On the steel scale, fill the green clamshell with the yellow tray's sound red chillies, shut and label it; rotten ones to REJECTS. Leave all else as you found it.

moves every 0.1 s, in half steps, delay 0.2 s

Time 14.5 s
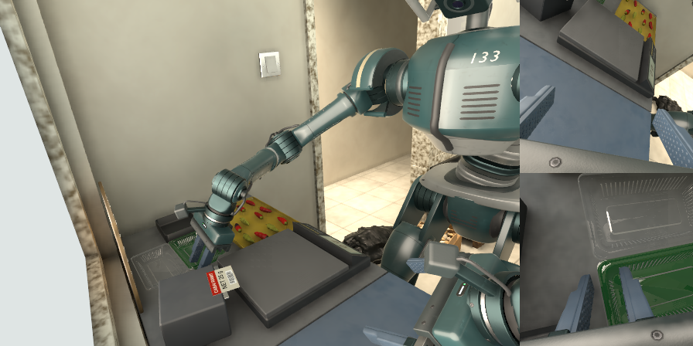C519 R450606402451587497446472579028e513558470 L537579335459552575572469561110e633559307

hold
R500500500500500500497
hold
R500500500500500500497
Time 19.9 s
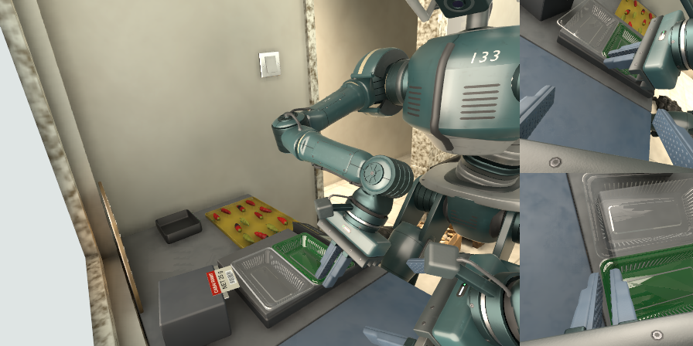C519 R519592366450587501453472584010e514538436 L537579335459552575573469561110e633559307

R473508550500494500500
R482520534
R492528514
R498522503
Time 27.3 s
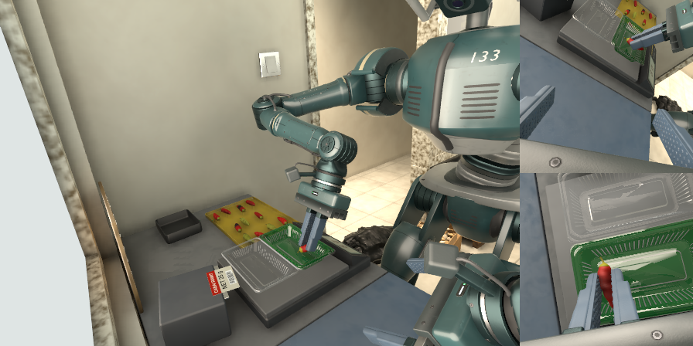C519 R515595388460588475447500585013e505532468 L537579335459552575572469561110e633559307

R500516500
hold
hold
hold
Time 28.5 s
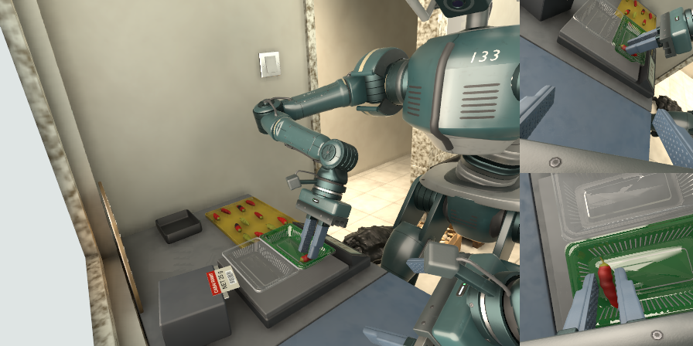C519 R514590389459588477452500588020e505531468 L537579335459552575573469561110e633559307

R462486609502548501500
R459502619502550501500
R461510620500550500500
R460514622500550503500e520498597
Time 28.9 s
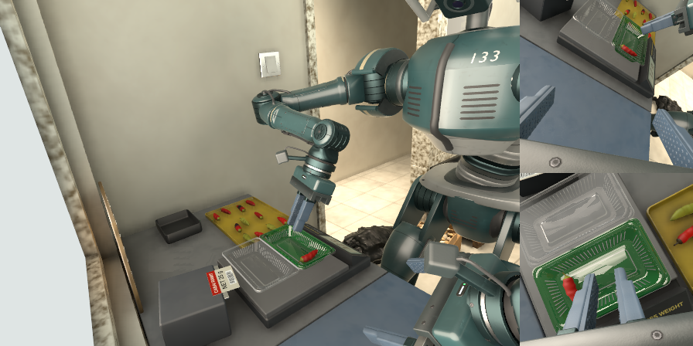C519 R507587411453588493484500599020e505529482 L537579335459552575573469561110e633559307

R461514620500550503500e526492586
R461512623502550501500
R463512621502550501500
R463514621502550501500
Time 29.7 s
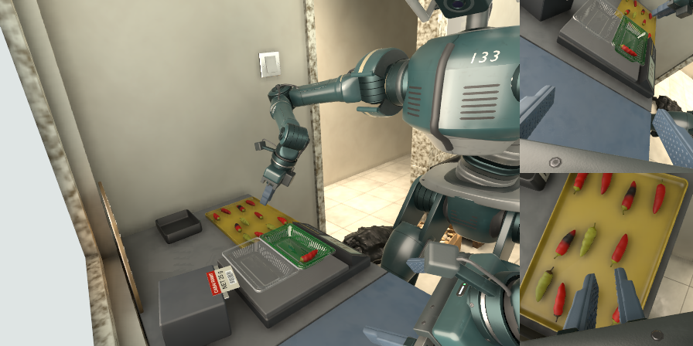C519 R491593462459587527554500584020e521526518 L537579335459552575573469561110e633559307

R473518590500538500500
R481524566500532500500
R489520542502522501500
R494510518
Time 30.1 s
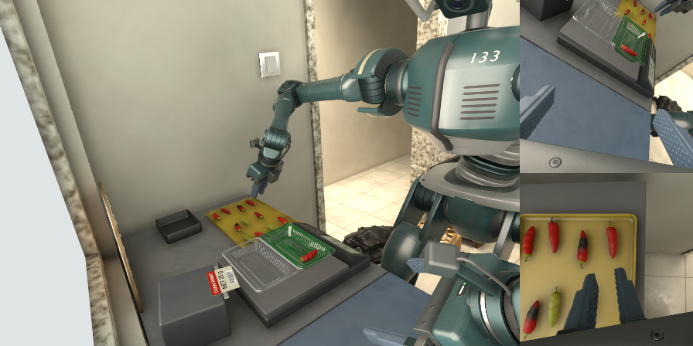C519 R486596478466587535573501568020e528525526 L537579335459552575573469561110e633559307

R499502504500502500500
hold
hold
hold
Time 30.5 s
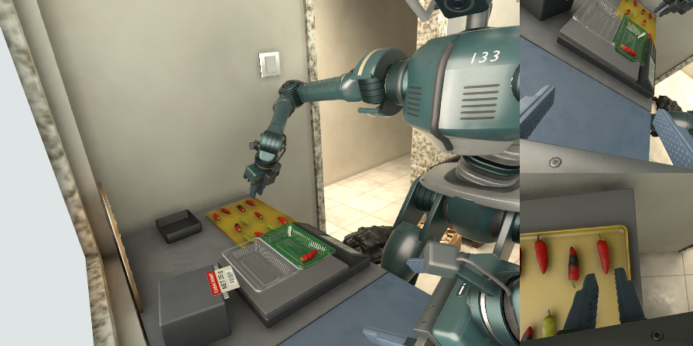C519 R485598481467587537576501565020e528525527 L537579335459552575572469561110e633559307

R488512513500500500506
R475524527500502500500
R473532533500504500500
R476534529
R481532523
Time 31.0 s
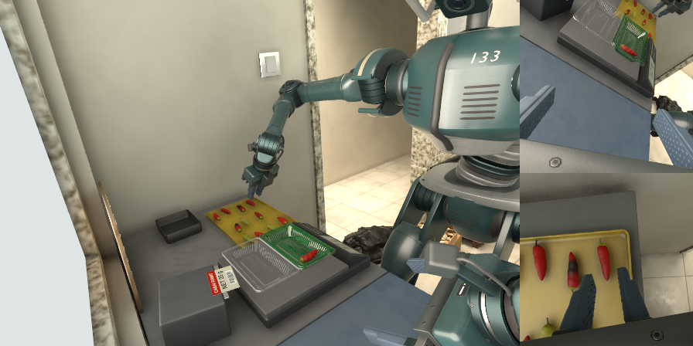C519 R482601484468587538577501564026e529525527 L537579335459552575572469561110e633559307

R487528515
R492518507
hold
hold
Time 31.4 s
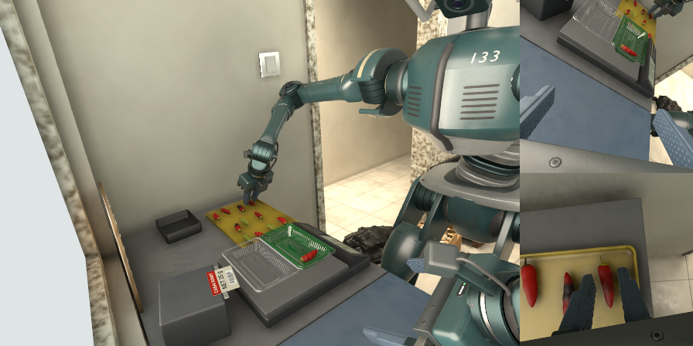C519 R479608489468587538577501564026e529526527 L537579335459552575572469561110e633559307

hold
R500498500500500500485
hold
R500500500
hold
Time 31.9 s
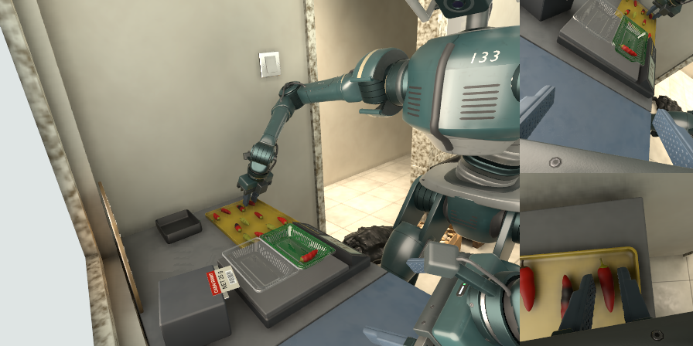C519 R478607488468587538577501564017e529526527 L537579335459552575572469561110e633559307

hold
hold
R501480498500496500497
R501444496500490500500
R509426472500476500500
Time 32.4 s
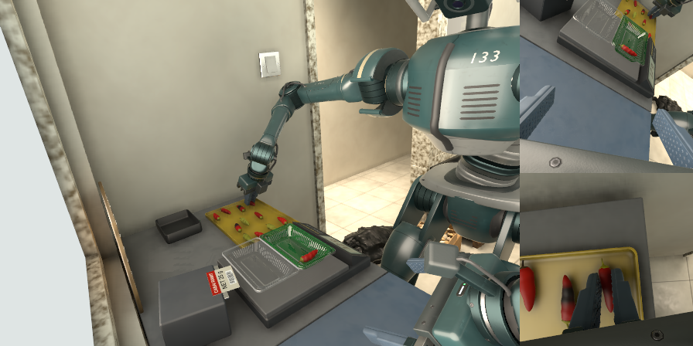C519 R479607488468587538577501564013e529526527 L537579335459552575572469561110e633559307

R523442428500462500500
R536464395500452500500e474498478
R541480381500450500500
R541486381500450500500
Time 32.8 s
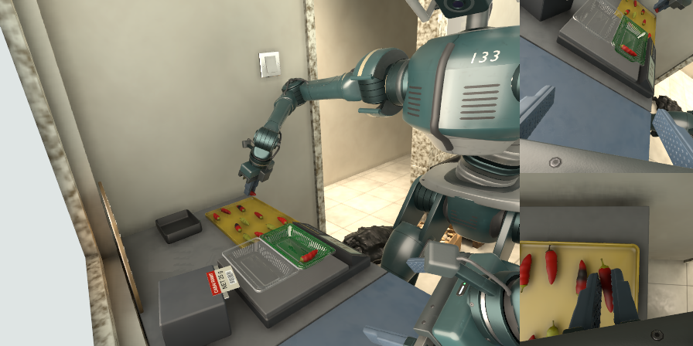C519 R483594475459587528558501581013e529524528 L537579335459552575573469561110e633559307

R542490379500450500500
R542488379500450500500
R543488380500450500500e451508432
R543488380500450500500e451502424
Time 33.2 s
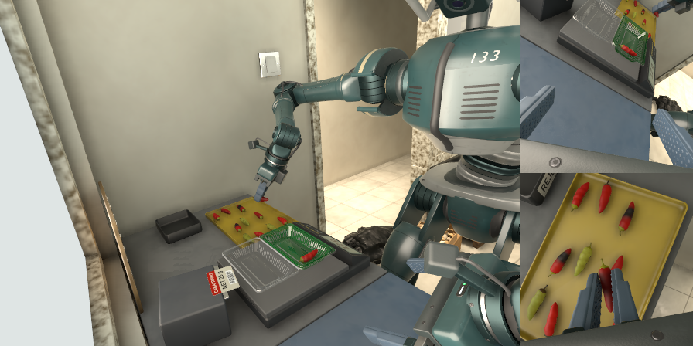C519 R490591453452587514530500595013e519527516 L537579335459552575572469561110e633559307

R545488379500450500500
R545490379500450500500
R545490382498450499500
R544490383498450499500e474502414
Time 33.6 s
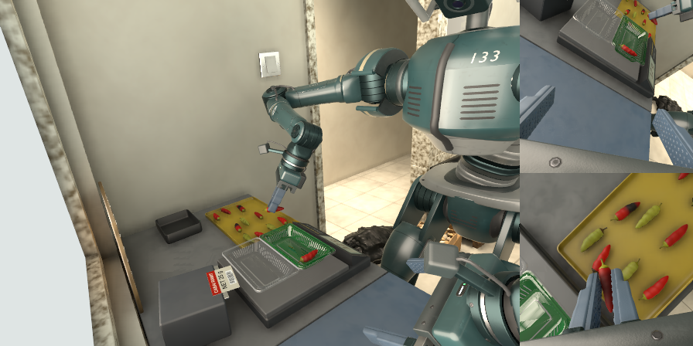C519 R501589424450586495489500599013e510528499 L537579335459552575572469561110e633559307

R542490392500454500500e479500417
R536496407500460500500e486500428
R529504427498468499500e493504445
R518506451498478499500e497502463
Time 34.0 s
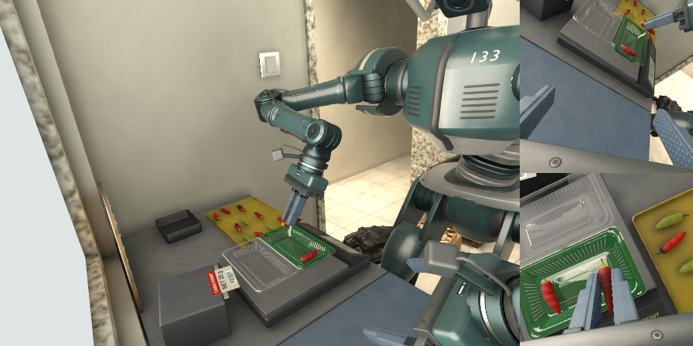C519 R509587404454587480460499592013e505529481 L537579335459552575572469561110e633559307

R508504479
hold
hold
hold
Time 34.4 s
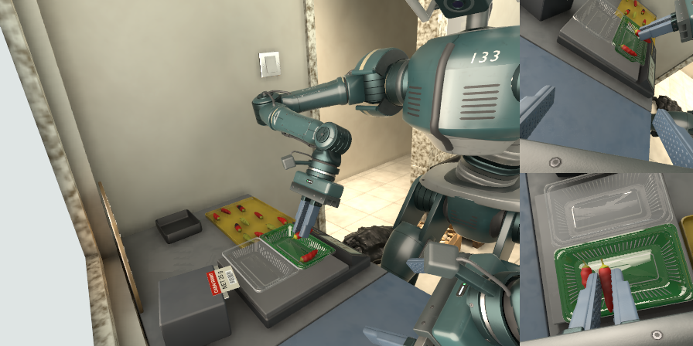C519 R512588395457587474448500586013e504529477 L537579335459552575573469561110e633559307

hold
R494520498
R490540497500498500500
R492546497
R498538499
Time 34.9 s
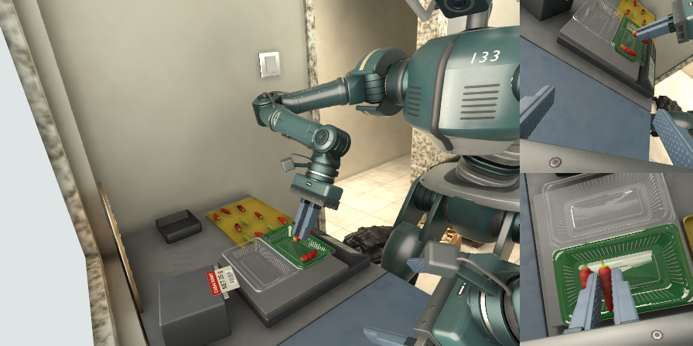C519 R511592395458587474448500585013e505531477 L537579335459552575572469561110e633559307

R500522500
hold
R500500500
hold
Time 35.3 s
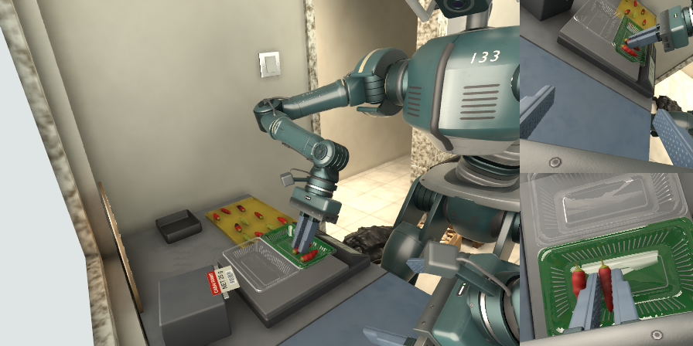C519 R511597395458587474448500585013e505534477 L537579335459552575572469561110e633559307

R500500500500500500507
hold
hold
hold
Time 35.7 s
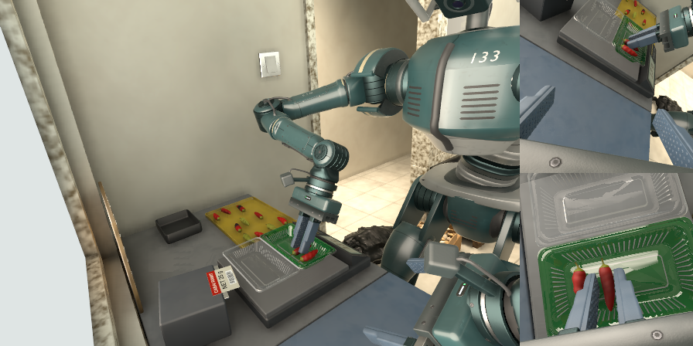C519 R511597395458587474448500585020e505534477 L537579335459552575572469561110e633559307

R500494500500502500500
R498462503500508500500
R492430514499516502500e496462502
R469442552500530503500
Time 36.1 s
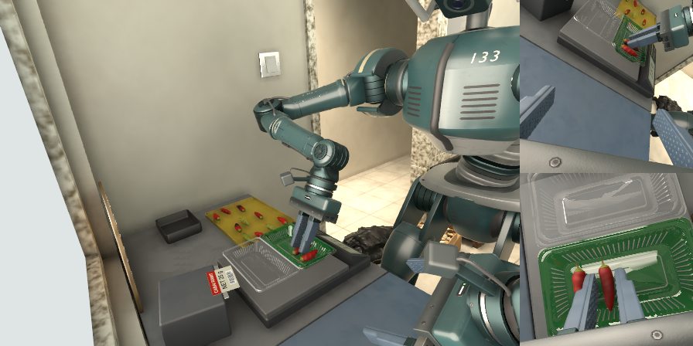C519 R511594395457587475450500586020e505533477 L537579335459552575572469561110e633559307

R443476590500542503500
R432502612502548501500
R433510615500550503500
R434514613500550503500e525494581
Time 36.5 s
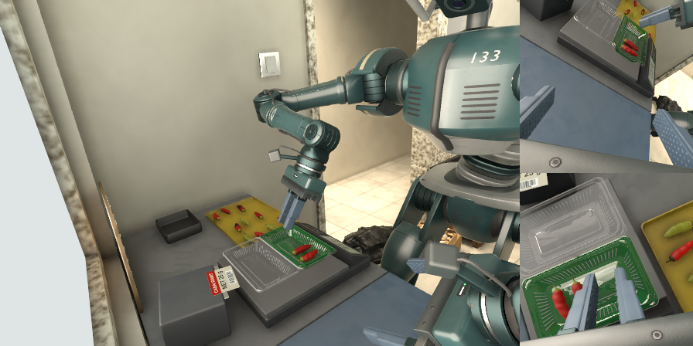C519 R499587414450586490479500598020e506528489 L537579335459552575573469561110e633559307

R433516615500548503500e529490576
R431516613500548503500
R434516613502548501500
R436514614500550503500
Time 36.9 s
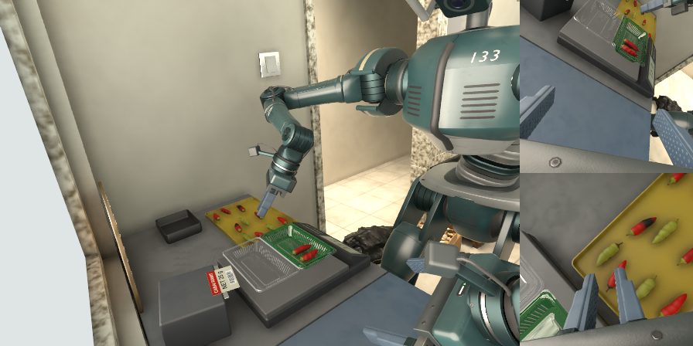C519 R485590438448585508514500599020e512527505 L537579335459552575572469561110e633559307

R436514614500548503500
R440516605500544503500
R447518595500542503500
R460522575502536501500
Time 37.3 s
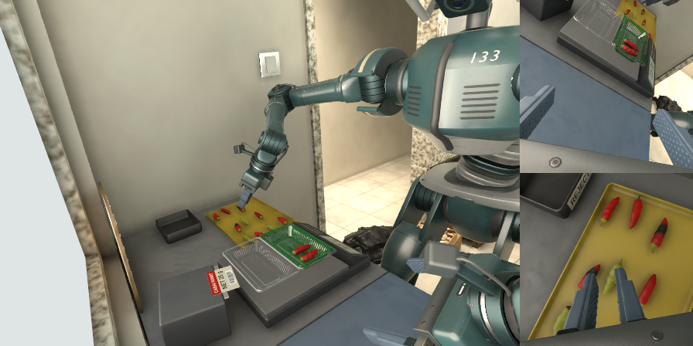C519 R472594461452584525547500588020e519527516 L537579335459552575572469561110e633559307

R470524555502528501500e502498504
R484516528
R494506508499504502500
R500500500
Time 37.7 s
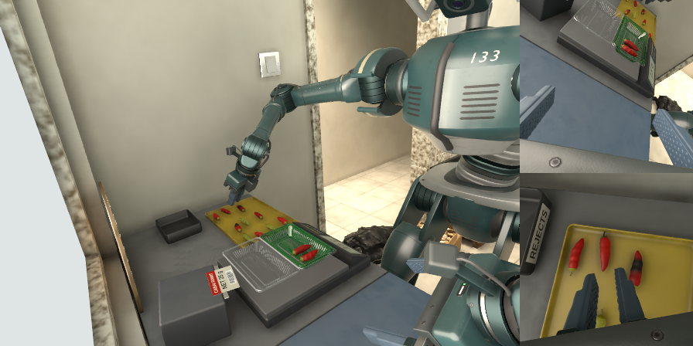C519 R467597471457584533560500580020e520527518 L537579335459552575572469561110e633559307

R500500500500500500500
R499502502500500500506
R486512509
R473524520
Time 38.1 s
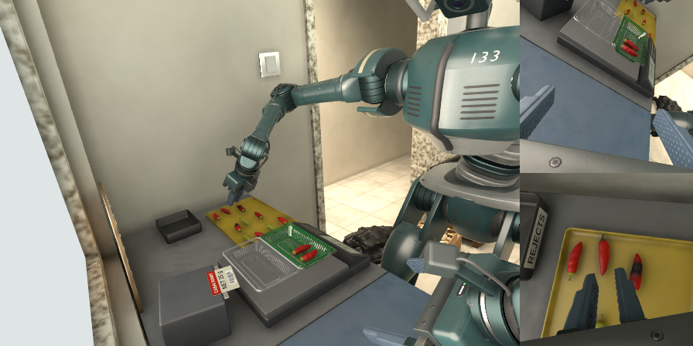C519 R466598471456584532561501580026e520527518 L537579335459552575573469561110e633559307

R467532525
R468534523500502500500
R474534518
R483528513
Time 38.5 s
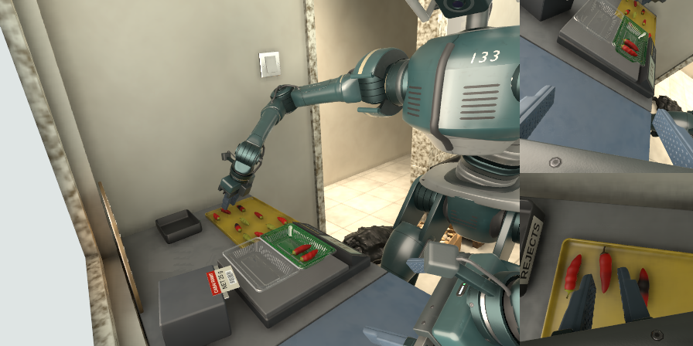C519 R460604476457584533561501579026e520528517 L537579335459552575572469561110e633559307

R492518507
hold
hold
R500500500500500500485
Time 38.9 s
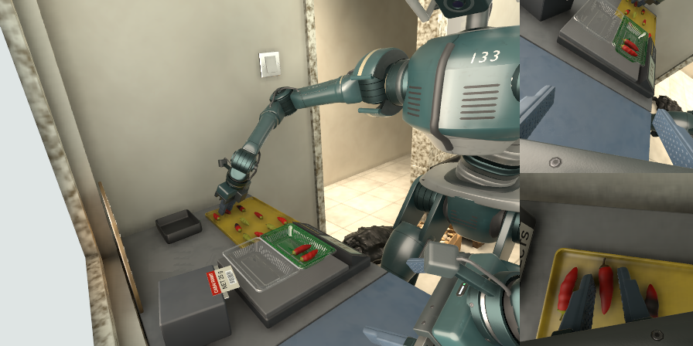C519 R458608477457584533561501579026e519529516 L537579335459552575573469561110e633559307

hold
hold
hold
R500494497500498500500
R501460496500492500500
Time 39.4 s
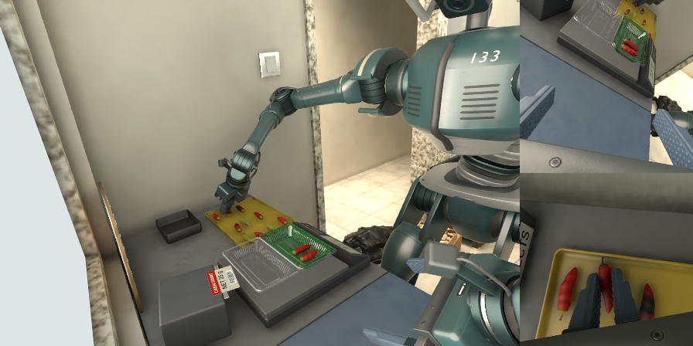C519 R458608477457584533561501579013e519529516 L537579335459552575572469561110e633559307

R508426486500482500497
R531428451500470500500
R554452413500458500500
R568474394500452500500e492494491
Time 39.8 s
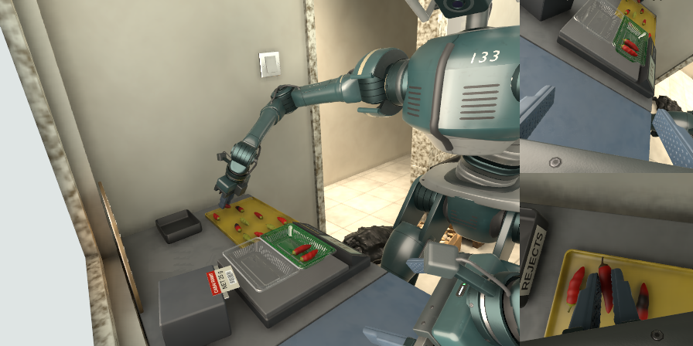C519 R461596473453584527551501586013e522526520 L537579335459552575573469561110e633559307

R573482387500450500500e482498477
R574486390500452500500e477500468
R576488387501452498500
R574486390500452500500
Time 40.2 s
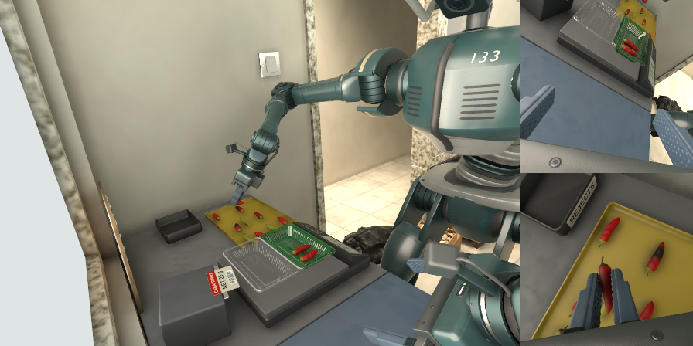C519 R476591450446584509518500598013e519526516 L537579335459552575573469561110e633559307

R576486387500450500500
R576486390500452500500e466506435
R578488388498452499500e466504428
R572488396498454499500e471502424
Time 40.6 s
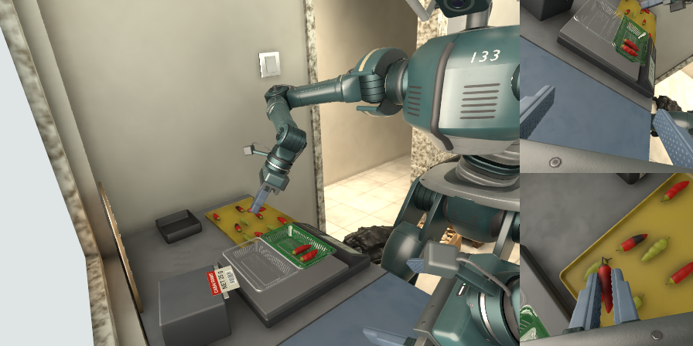C519 R492588426446584491483500598013e512528504 L537579335459552575572469561110e633559307

R567490405500458500500
R555498422500466500500
R541506441498474499500
R521506468498484499500
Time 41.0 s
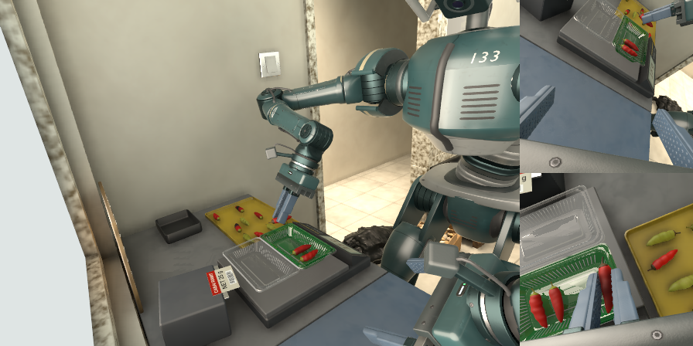C519 R505587408450584477456499590013e507529489 L537579335459552575572469561110e633559307

R508502489
hold
hold
R496522499
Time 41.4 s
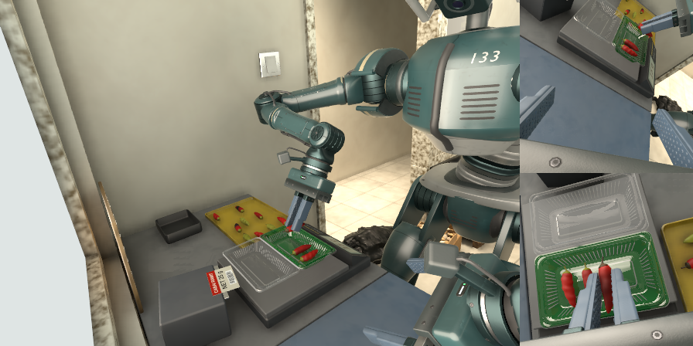C519 R509587402453584472448500586013e506530486 L537579335459552575573469561110e633559307

R491540496
R494546495
R498540499e500510493
R500524500e501506496
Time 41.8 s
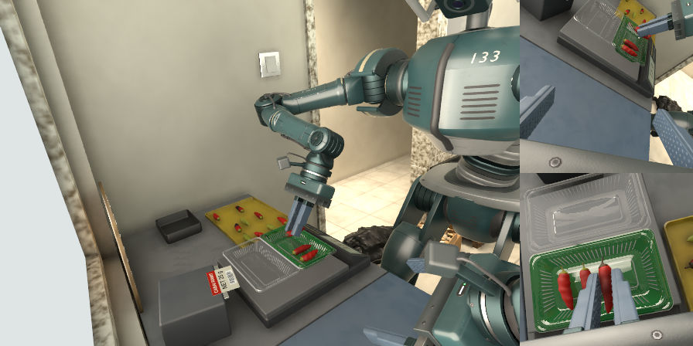C519 R507593401453584472448500586013e506533486 L537579335459552575572469561110e633559307

R499508502500500500500
hold
R500500500
R500500500500500500507
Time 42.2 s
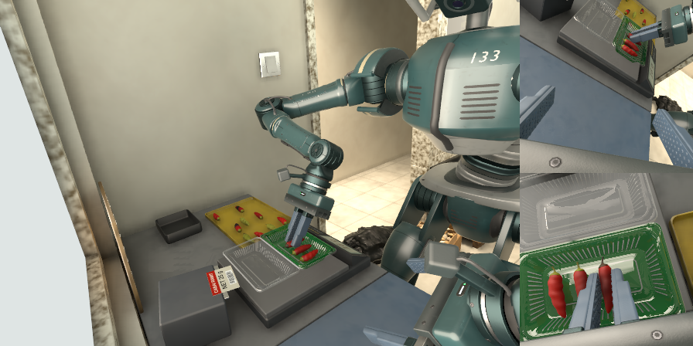C519 R507597401453584472448500585013e506534485 L537579335459552575572469561110e633559307

hold
hold
hold
R500494500500502500500
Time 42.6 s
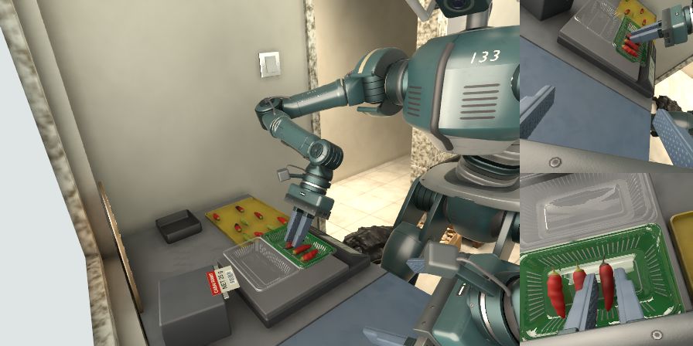C519 R507597401453584472448500585020e506534485 L537579335459552575572469561110e633559307

R500466500500510500500
R496440505500520500500
R489446529500534497500
R480470555500546497500e502484514
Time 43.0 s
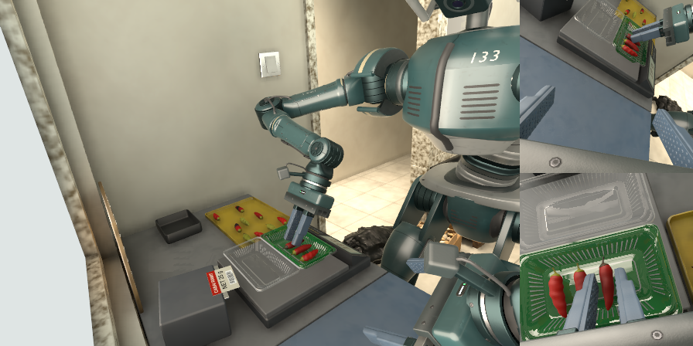C519 R507592402452584474452500588020e506532484 L537579335459552575572469561110e633559307

R477492572500554497500
R476504577500556497500
R475512578500556497500
R475514578502554497500
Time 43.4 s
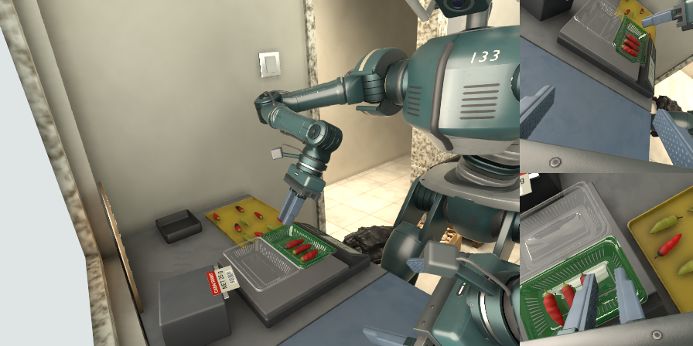C519 R503587415448585493490502599020e507530490 L537579335459552575573469561110e633559307

R476514579502554497500
R477516578500554497500
R477516578500554497500
R479516576500556497500e514498535
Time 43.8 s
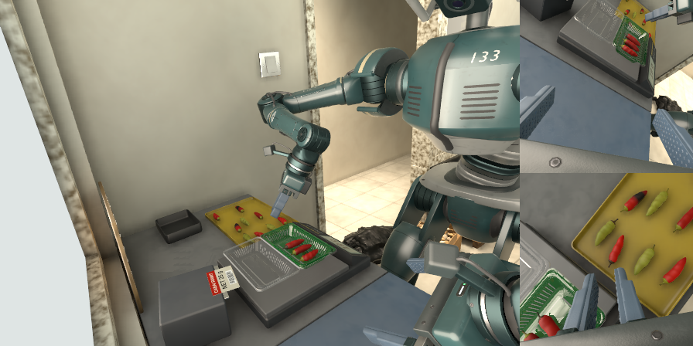C519 R498590432451586513529502596020e510532498 L537579335459552575573469561110e633559307

R479516576500554497500e515494533
R481518573500554497500e515496533
R484524565500550497500
R489528552501544498500
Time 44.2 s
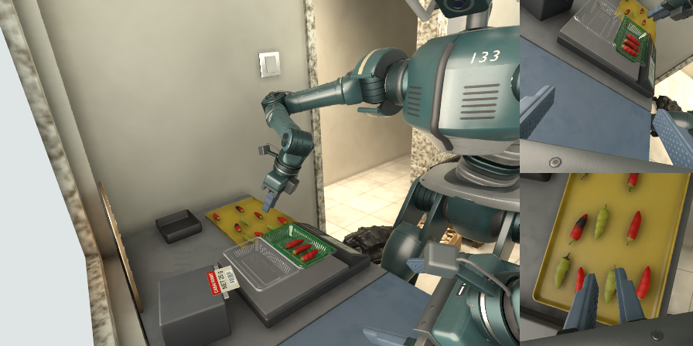C519 R493594448462587530564502577020e513531505 L537579335459552575573469561110e633559307

R493520530501526498500
hold
R500500500500502500500
R501500498500500500500
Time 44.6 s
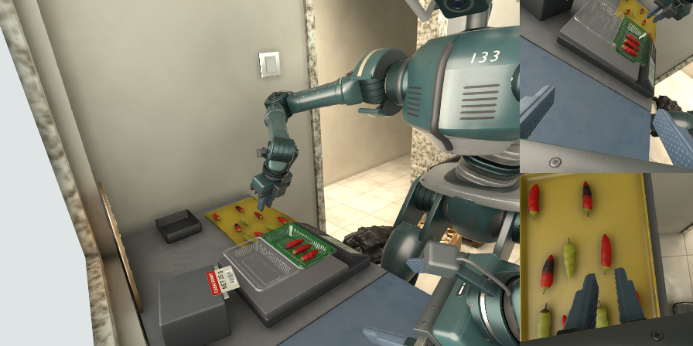C519 R492598455470588537579501562020e514532508 L537579335459552575572469561110e633559307

R499502502500500500506
R490512513
R481522529
R478532533
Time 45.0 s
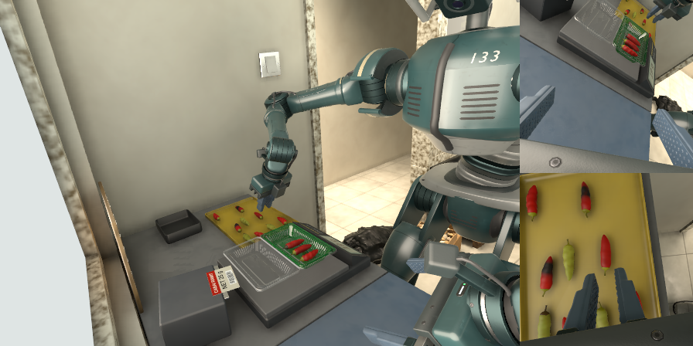C519 R491599456470588537579501562026e515532508 L537579335459552575573469561110e633559307

R480534530
R486532522
R489528514
R492518507
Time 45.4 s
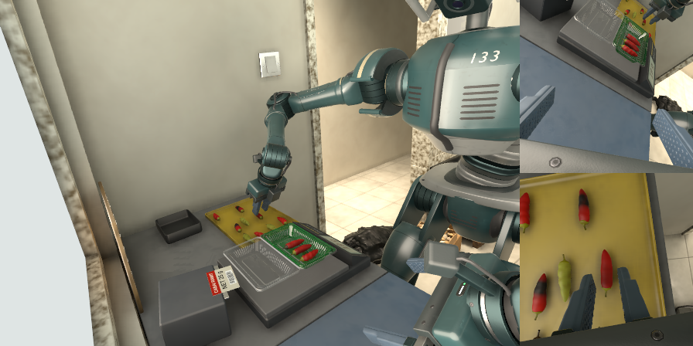C519 R487605462470588538579500562026e517533512 L537579335459552575572469561110e633559307

hold
hold
R501498498
R501498498500500500485
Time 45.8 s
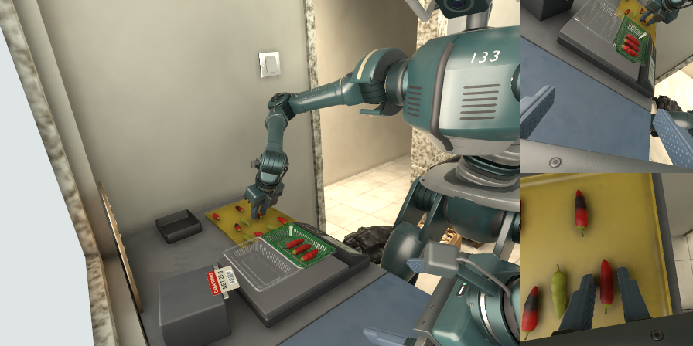C519 R486608463470588537579500562026e517534512 L537579335459552575572469561110e633559307

hold
R500500500
hold
R500494500
R500466500500492500497
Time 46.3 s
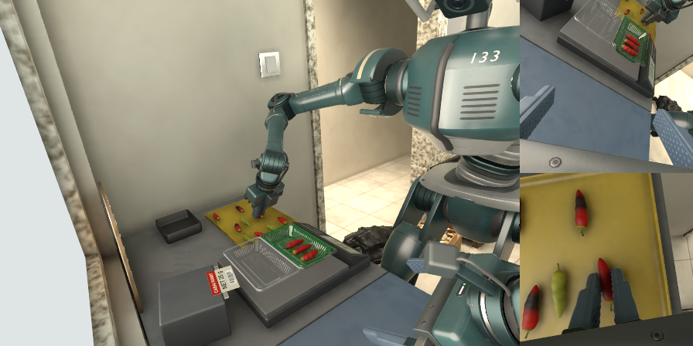C519 R486608463470588537579501562013e517534512 L537579335459552575572469561110e633559307

R499438494500480500500
R506436475500464500500
R514452451500452500500
R518466431500446500500e487490483
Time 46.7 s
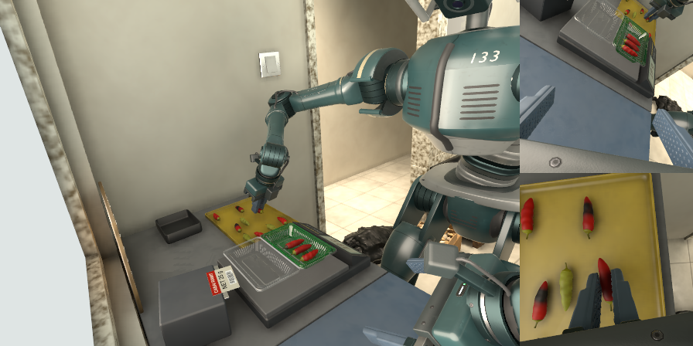C519 R487598461465588533569501572013e518530515 L537579335459552575573469561110e633559307

R523478422500444500500e482492474
R525484419500444500500
R525486422500446500500
R527486420498446499500
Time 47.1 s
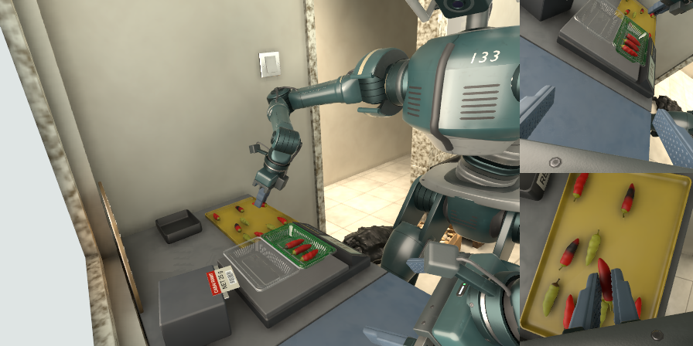C519 R491592448456588519540500592013e515529510 L537579335459552575573469561110e633559307

R528486421498446499500
R528486421500446500500
R528486419500444500500
R529488420500446500500e483496463
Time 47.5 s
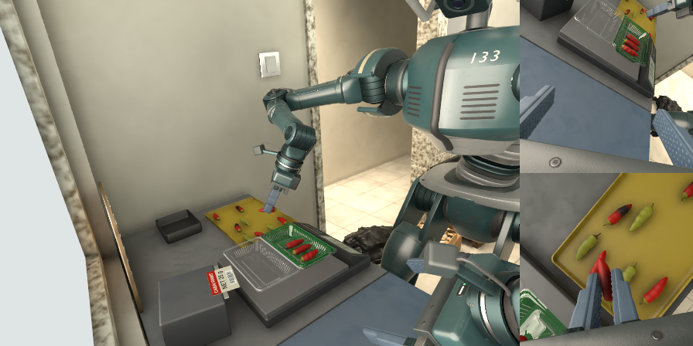C519 R497589429452588498496500600013e512530503 L537579335459552575573469561110e633559307

R530490423498446499500e486492462
R528496429498450499500
R523504442500458500500
R513506465500474500500
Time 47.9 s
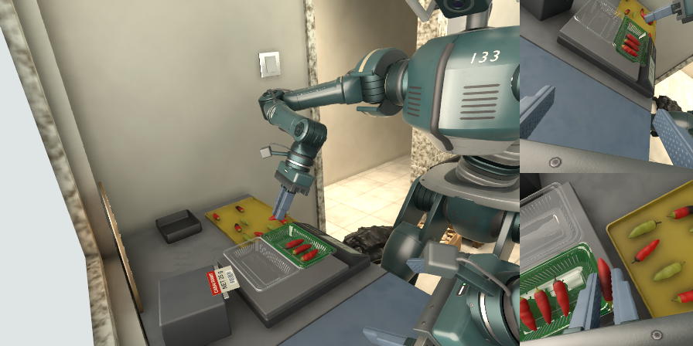C519 R503587412456588480459500591013e508529496 L537579335459552575573469561110e633559307

R505502486
hold
hold
R496520499
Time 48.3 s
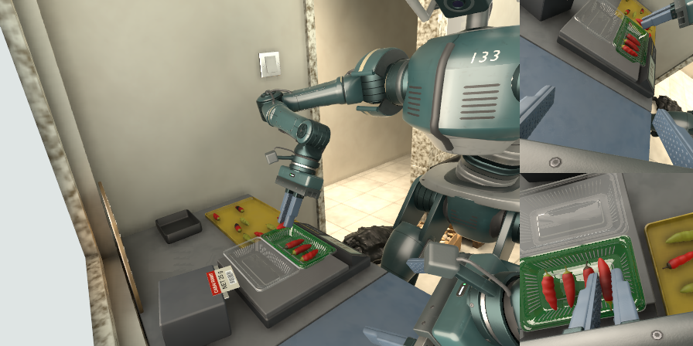C519 R505588408459588475448500586013e508529493 L537579335459552575573469561110e633559307

R490540497
R492548497
R497540498
R500524500
